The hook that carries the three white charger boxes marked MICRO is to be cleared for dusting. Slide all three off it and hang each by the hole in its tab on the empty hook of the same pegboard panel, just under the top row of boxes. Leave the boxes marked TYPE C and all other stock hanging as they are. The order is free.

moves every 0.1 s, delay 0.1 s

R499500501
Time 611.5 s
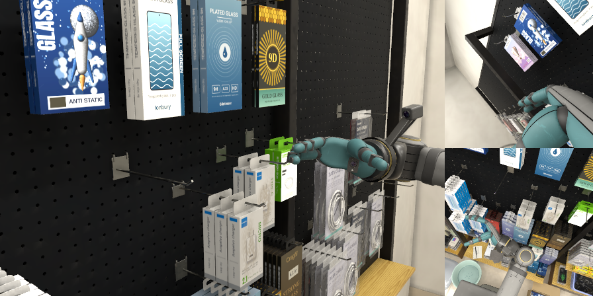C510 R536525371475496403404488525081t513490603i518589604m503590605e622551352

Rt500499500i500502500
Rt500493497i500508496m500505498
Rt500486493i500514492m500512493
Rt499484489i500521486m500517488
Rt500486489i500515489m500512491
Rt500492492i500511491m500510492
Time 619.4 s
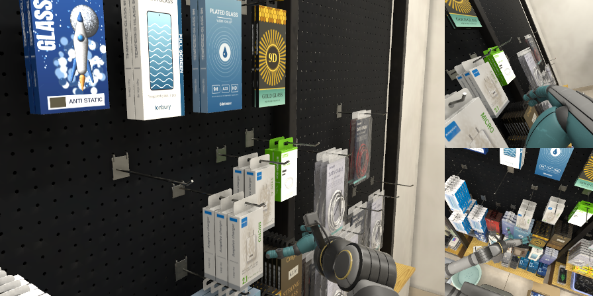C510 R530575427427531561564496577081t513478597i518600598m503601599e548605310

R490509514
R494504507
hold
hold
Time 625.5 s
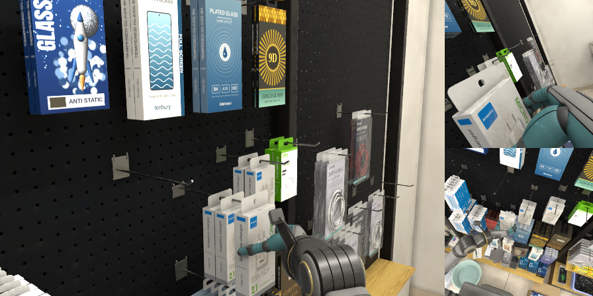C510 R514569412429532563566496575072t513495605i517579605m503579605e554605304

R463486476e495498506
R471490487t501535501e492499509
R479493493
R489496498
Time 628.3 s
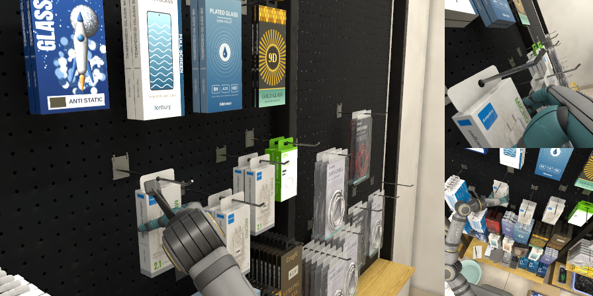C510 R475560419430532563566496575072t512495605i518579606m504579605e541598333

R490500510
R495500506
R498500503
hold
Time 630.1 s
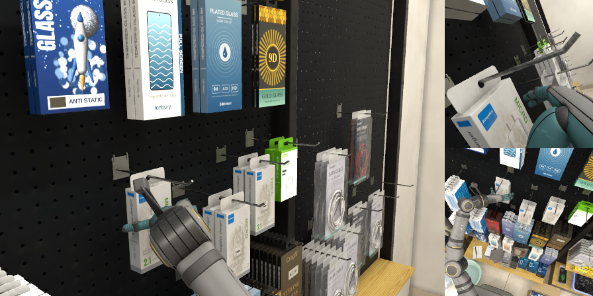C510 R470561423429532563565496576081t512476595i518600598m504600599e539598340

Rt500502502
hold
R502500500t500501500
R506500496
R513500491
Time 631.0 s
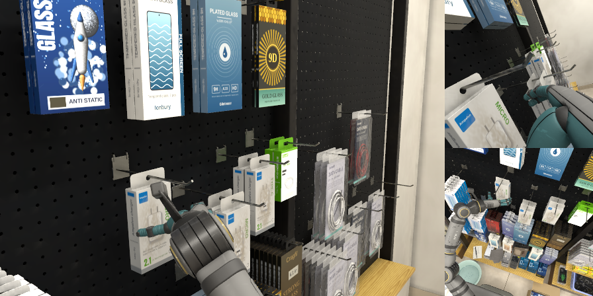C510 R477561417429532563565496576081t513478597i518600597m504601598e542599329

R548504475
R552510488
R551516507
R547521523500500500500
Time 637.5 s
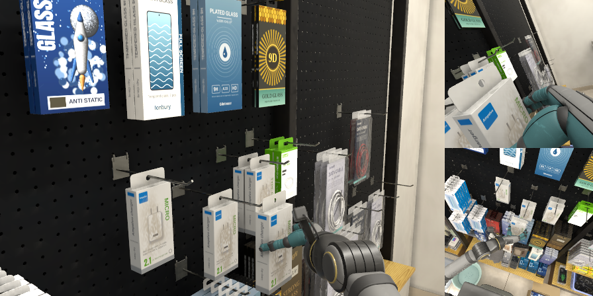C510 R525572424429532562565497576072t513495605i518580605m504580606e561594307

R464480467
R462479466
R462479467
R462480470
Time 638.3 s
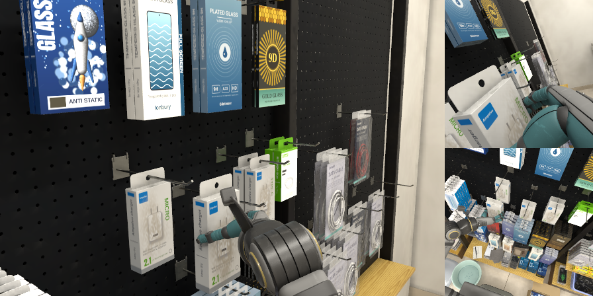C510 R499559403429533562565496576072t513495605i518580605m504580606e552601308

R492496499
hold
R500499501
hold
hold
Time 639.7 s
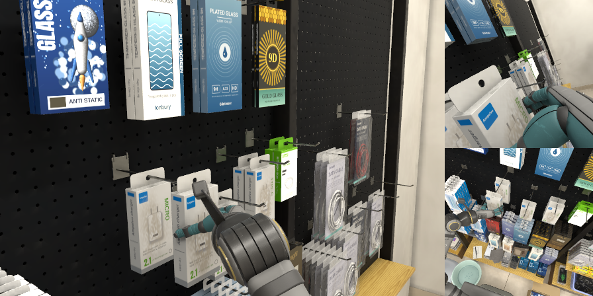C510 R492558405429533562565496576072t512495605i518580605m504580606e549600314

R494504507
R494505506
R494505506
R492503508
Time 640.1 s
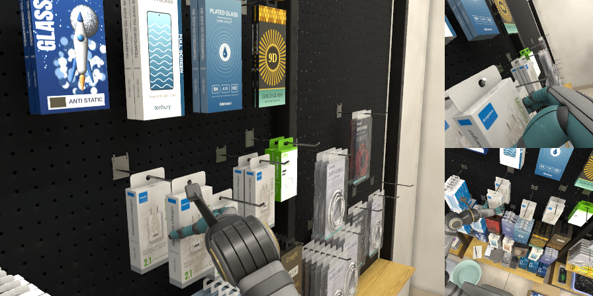C510 R489559407429533562565497576072t512495605i518580605m504580606e547600316

R490501511
R485500515
R481500518
R480499518
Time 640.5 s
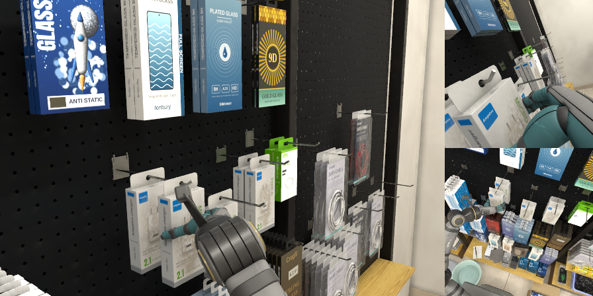C510 R485560411429533562565497576072t512495605i518580605m504580606e545600320

R482499517
R487500513
R491501509
R496501505
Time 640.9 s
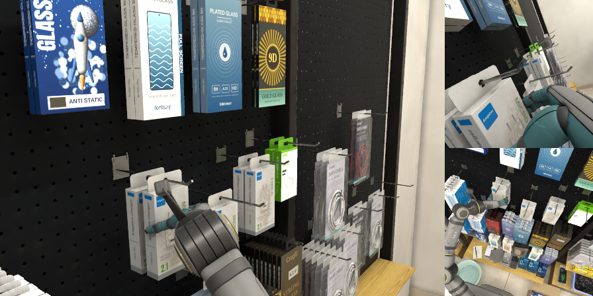C510 R478560416429533562565497576072t512495605i518580605m504580606e542598328

hold
hold
hold
Rt500517502i499489501m500493500
Rt501500500i500499500m500499500
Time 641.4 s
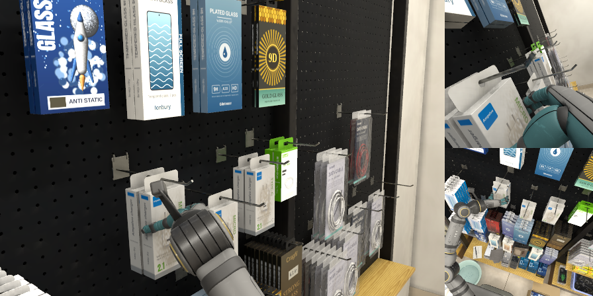C510 R477561417429533562565497576072t512495605i518580605m504580606e541598330

Rt500499499i500501500m500501500
Rt500500499i500502500m500502500
Rt500500499i500502500m500502500
Rt500498499i500502500m500503500
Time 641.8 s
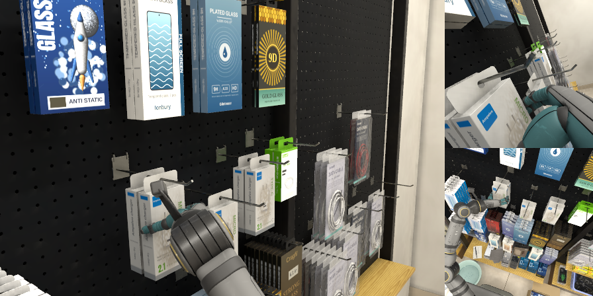C510 R477561417429532562565497576077t512492604i518582605m504582606e541598329

Rt500490495i500512496m500512497
Rt500483492i500517492m500517494
Rt499486493m500515494
Rt499493496
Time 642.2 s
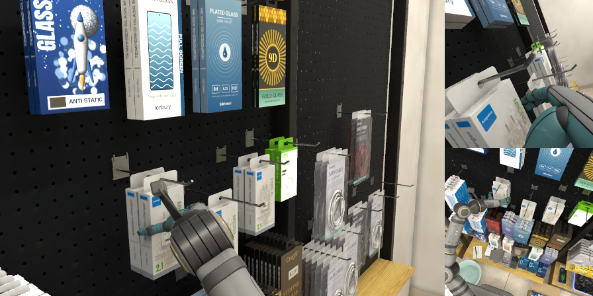C510 R477561417429532562565497576081t512483599i518593602m504593603e541598329

Rt501500500m500503498
Rt501502501
Rt501502501
hold
R503499499
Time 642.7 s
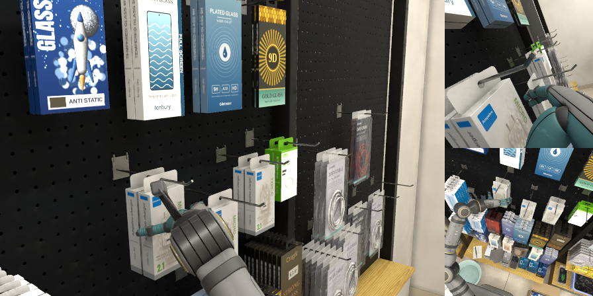C510 R477561417429532562565497576081t513478597i518601597m504601599e541598329

R509499494
R518499487
R527500480
R536502477e514508464
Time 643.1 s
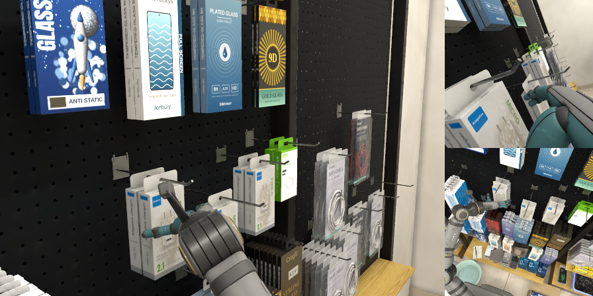C510 R480560415428532562565497576081t513478597i518601597m504601599e543599326

R544505479
R549510491
R549517509500500500500
R547522525
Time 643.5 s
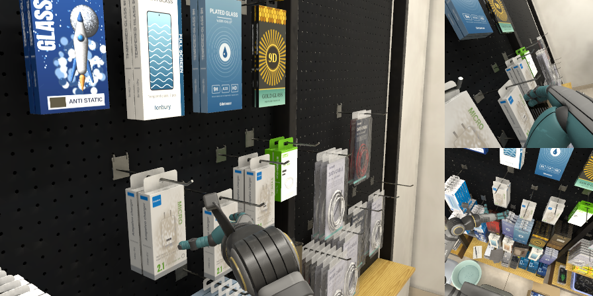C510 R497563407428532562564497577081t513478597i518601597m504601599e549602311

R545525534
R544525536
R544525536501500500500
R537524537
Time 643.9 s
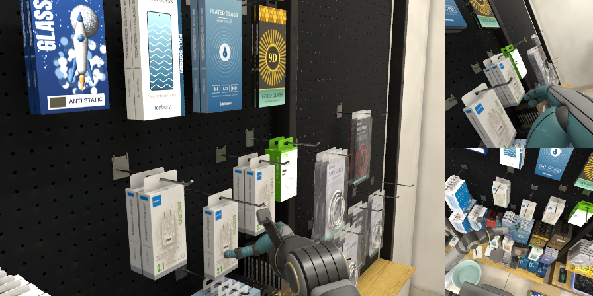C510 R514572419428532562564496577081t513478597i518601597m504601599e556600306

R525521539
R505516540500501501500
R485509538
R472503534
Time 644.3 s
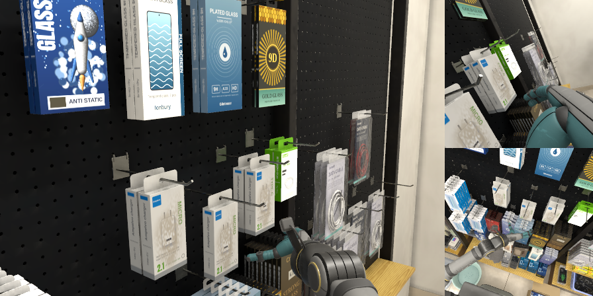C510 R522579431428531562564496577081t513478597i518601597m504601599e559592310

R468500529500500500500e475501531
R473499523
R480500517
R487500511
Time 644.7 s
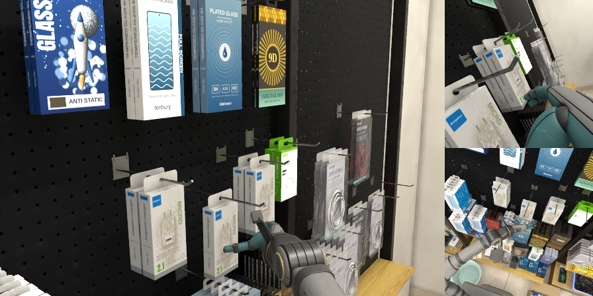C510 R512579442428531562564496577081t513478597i518601597m504601599e551591321

hold
hold
hold
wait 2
R495499505t500505503i500495503m500495503
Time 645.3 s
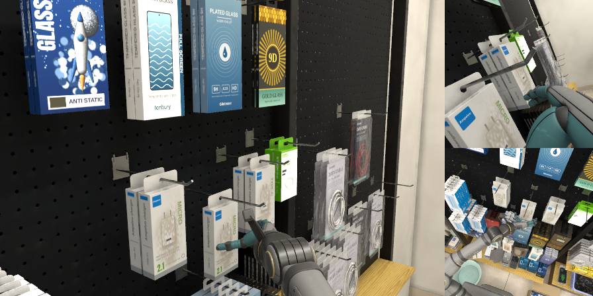C510 R508580445428531562564496577081t513478597i518601597m504601599e549591324

R490499509
R487499512i500495503
R487500512t500502501m500498501
R489500511500499500500i500499500
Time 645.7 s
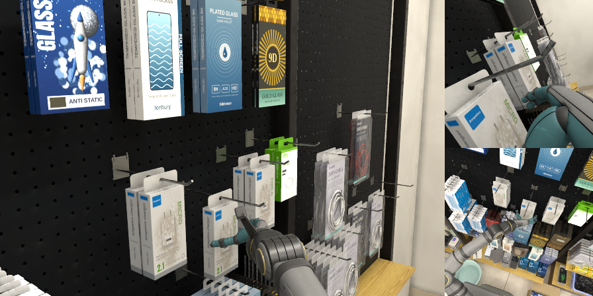C510 R505579448428531562564496577081t513483600i518596600m504596602e547592327

R491500509t500508502i500494502m500496501
R495499506t500501500i500500501m500500501
R498500503t500505502i500497502m500498501
Rt500496499i500502499m500502500
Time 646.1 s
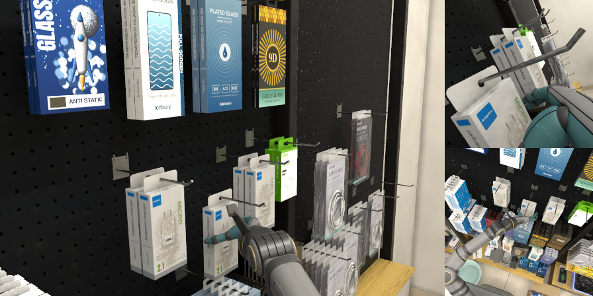C510 R501579450427531561563496577081t513487601i518593602m504594603e545592331

hold
hold
Rt500504503i500495503m500494503
Rt500511504i500491504m500488502
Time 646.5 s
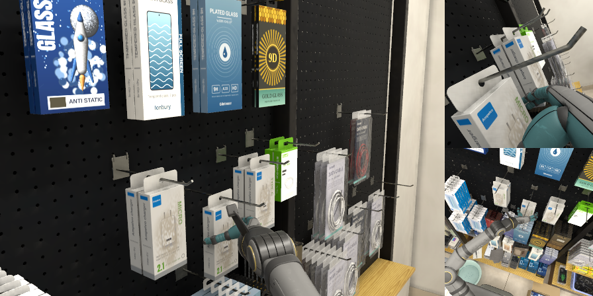C510 R501579450427531561563496577081t513484600i518594601m504595603e545592331

Rt500512504i500490504m500487502
Rt500511502i500490502m500490501
Rt500506501i500493501m500494501
Rt500499500i500496501m500498500
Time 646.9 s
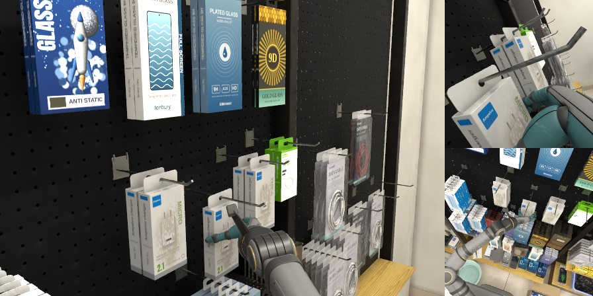C510 R501579450427531561563496577077t513494604i518584605m504583605e545592331

Rt500512502i500490502m500494500
Rt501527502i500481502m500490500
Rt501532501i500480502m500490500
Rt501533501i499477500m500485499
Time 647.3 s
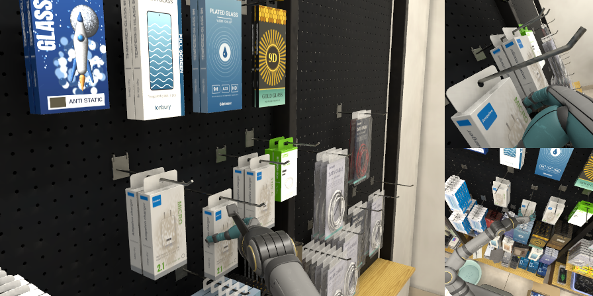C510 R501579450427531561563496577073t513495604i518580606m504580605e545592331

Rt501535501i499476499
hold
Rt501535501
hold
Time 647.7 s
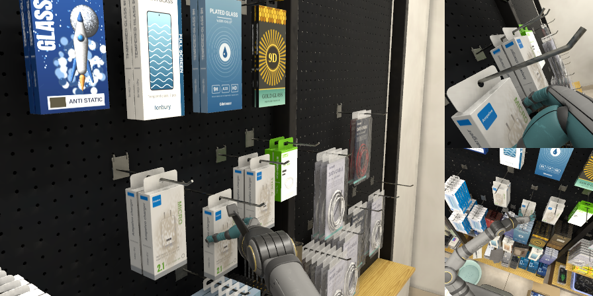C510 R501579450427531561563496577072t513495605i517579606m503579606e545592331

R501499500499501500500
R502498497498502499500
R506497494498502499500
R511498491498501499500
R518498487
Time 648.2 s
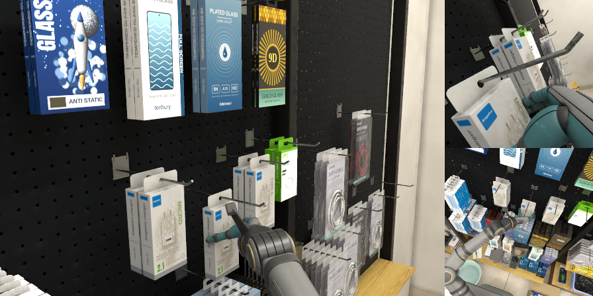C510 R502579449429532562565497576072t512495605i517579606m503579606e545593330

R523499482
R528499478
R530500477
R528500479
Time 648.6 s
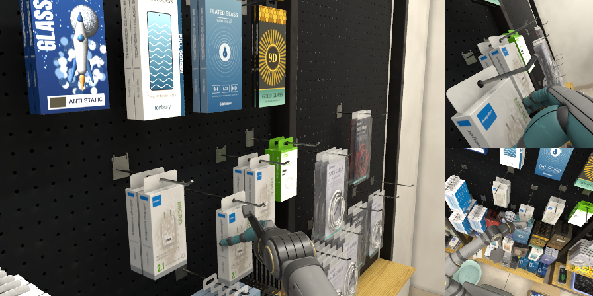C510 R510578443429533562565497576072t512495605i517579606m503579606e550591323

R523500483
R517499488
R511499492
R508499495
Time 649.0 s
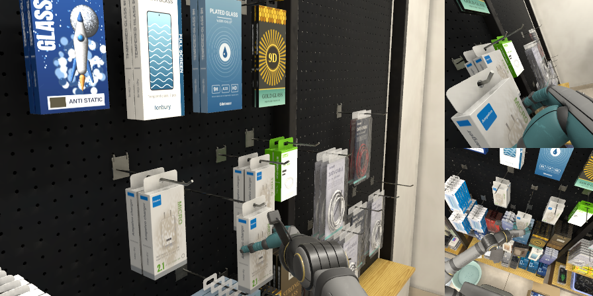C510 R519579436429533562565497576072t512495605i517579606m503579606e556591314

R507497496
R506495496
R506494496
R507494496
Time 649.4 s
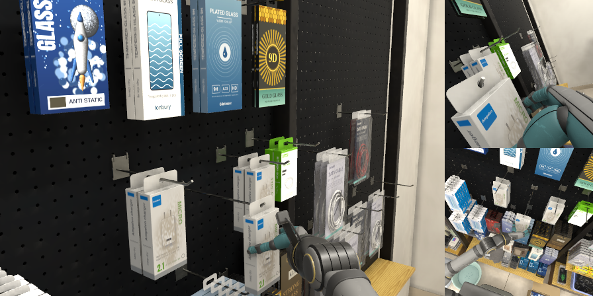C510 R522578433429533562565497576072t512495605i517579606m503579606e558591312

R507494496
R509494494
R512496491
R511494485
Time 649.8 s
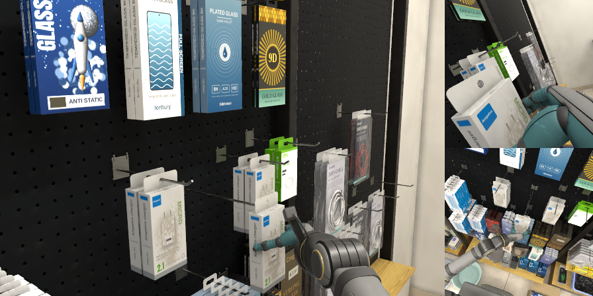C510 R524575431429533562565497576072t512495605i517579606m503579606e559591311

R503491479e500514487
R489487474e494518489
R476483470
R467481468
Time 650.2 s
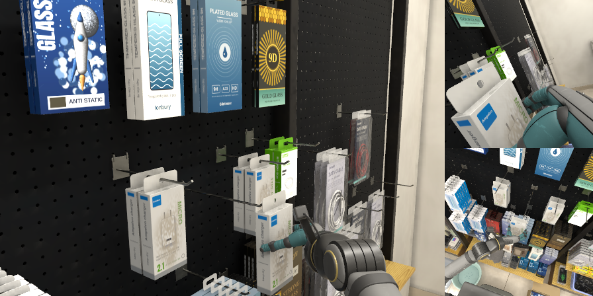C510 R525572424429533562565497576072t512495605i517579606m503579606e560595306

R463479466
R462479466
R462479468500500500500
R463482474
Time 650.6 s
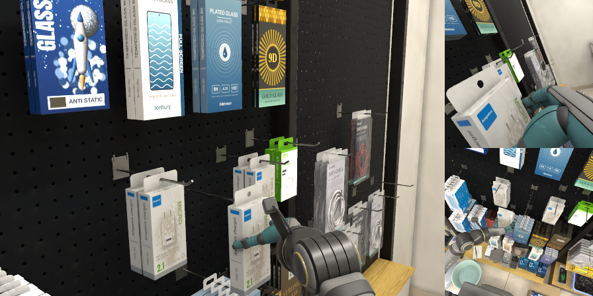C510 R514566412429533562565497576072t512495605i517579606m503579606e556600305

R466484481
R473488489
R481491494
R488495498
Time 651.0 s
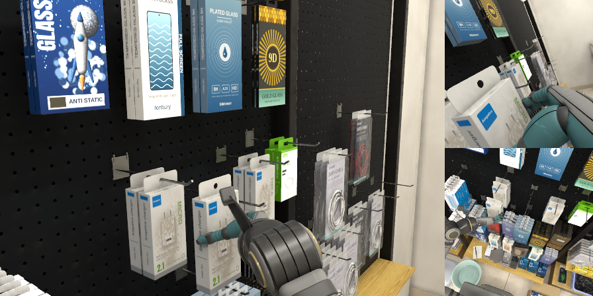C510 R501559403429533562565497576072t512495605i517579606m503579606e552601309

hold
hold
R501499501
hold
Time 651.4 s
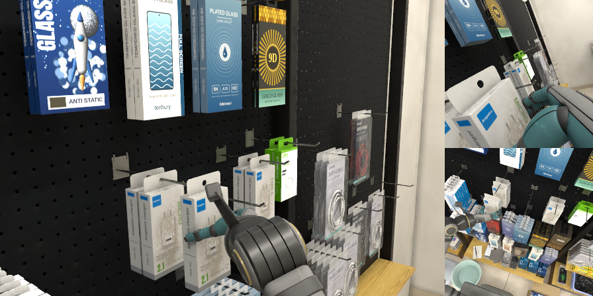C510 R496558401429533562565497576072t512495605i517579606m503579606e551600311

hold
R496500505
R492500509
R489500512
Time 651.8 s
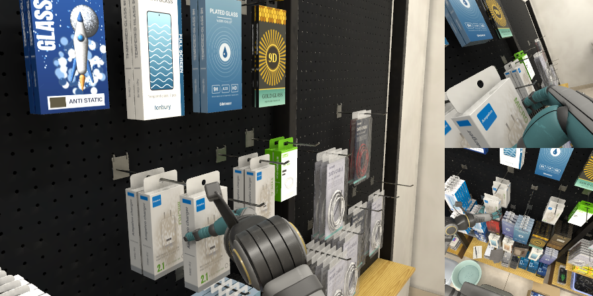C510 R496558402429533562565497576072t512495605i517579606m503579606e551600311

R490499511
R492500509
R494501507
R495503506
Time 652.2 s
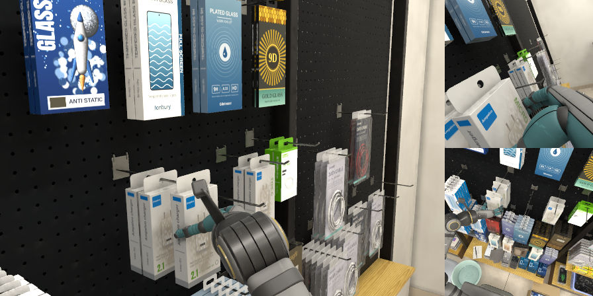C510 R492558405429533562565497576072t512495605i517579606m503579606e549599315

R494504506
R494505507
R494505507
R492503509
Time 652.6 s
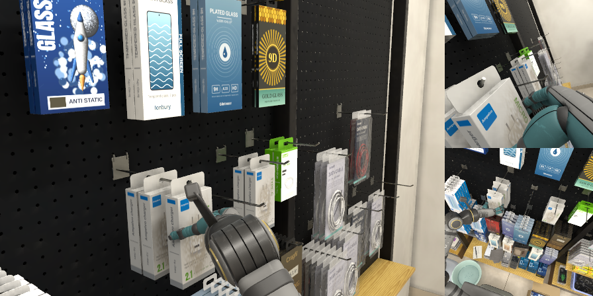C510 R489560407429533562565497576072t512495605i517579606m503579606e548599316

R488501512t503535501i500478499e491502513
R487501512
R489501511
hold
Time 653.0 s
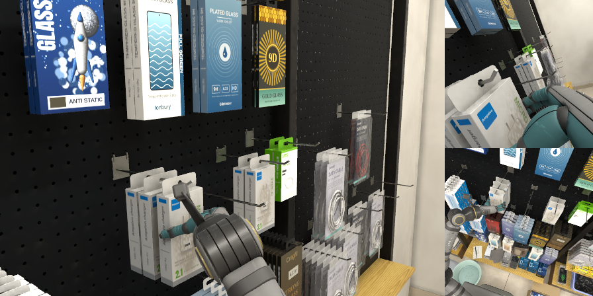C510 R485561411429533562565497576072t513495605i518579605m503579606e545600320

R498500504
hold
hold
R501499501
hold
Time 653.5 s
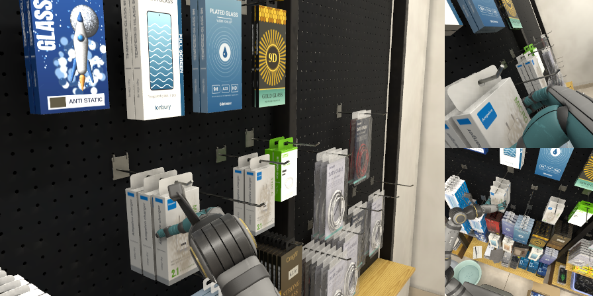C510 R484561412429533562565497576072t513495605i518579605m503579606e544600322

Rt500535500
hold
R501499501
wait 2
Rt501517502i500488501m500493500
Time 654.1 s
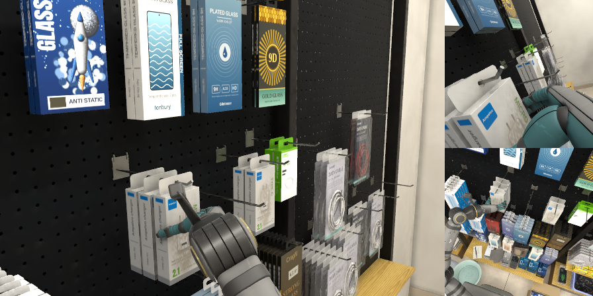C510 R484560412429533562565497576072t512496605i518580605m503580606e544600322

Rt501500500i500499500m500499500
Rt500499500i500501500m500501500
Ri500502500m500502500
Rt500501500i500502500m500502500
Rt501500500i500502500m500502500
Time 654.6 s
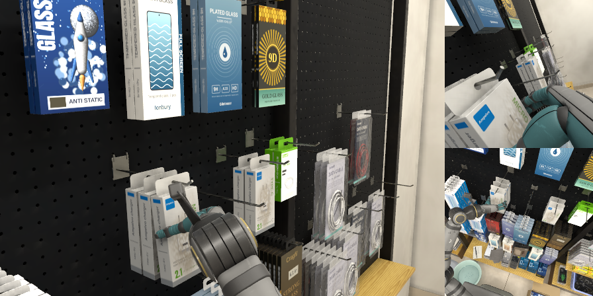C510 R484560412429533562565497576078t512492604i518583605m503582606e544600322

Rt501493497i500510498m500510499
Rt501485492i500515494m500516495
Rt500485492i500514493m500515493
Rt497493495i500509494
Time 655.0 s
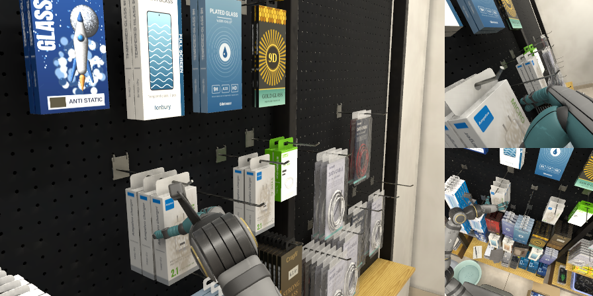C510 R484560412429533562565497576081t513482600i518594602m503595603e544600322

Rt500499499i500507495
Ri500505496
Rt501500500i500504497
hold
R503500499
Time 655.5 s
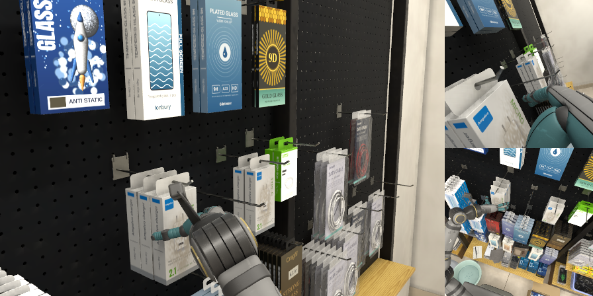C510 R484560412429533562565497576081t513479597i517599599m503601599e544600322

R509500495
R516500488
R524499482501500500500
R530500477
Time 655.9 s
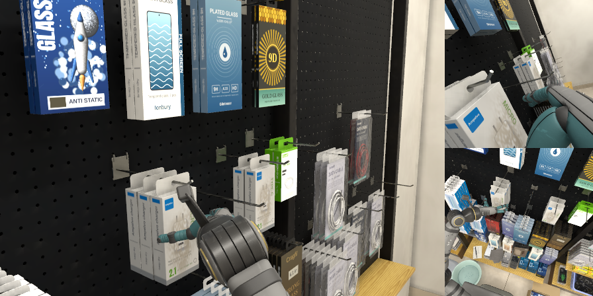C510 R488560409429533562565497576081t513478597i517599599m503601599e546600319

R534500475501499501500
R534500475
R531500477501500501500
R525500482
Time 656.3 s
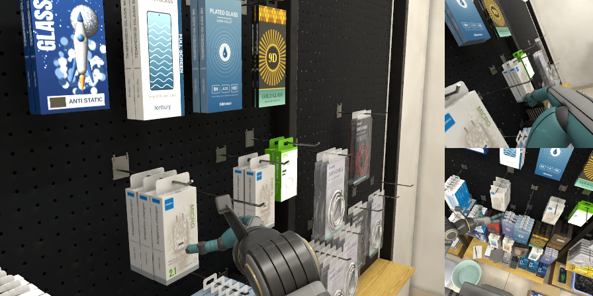C510 R500560399428531562564497577081t513478597i517600599m503601599e553603307

R518500487
R511500493
hold
hold
